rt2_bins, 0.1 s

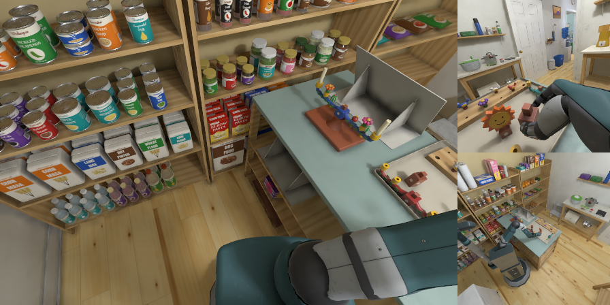R 158 -581 117, 59 -49 -64, -64 -77 0, 18, tips 15 22 124, 15 67 125, 6 44 67. Base. Head 0 54. Camera 12 173 768, 58 0 -81, 0 -100 0

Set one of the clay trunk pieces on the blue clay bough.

0 144 129 135 128 128 135 246 128 128 128 128 128 128 128 128 128 128 128 128 128 128
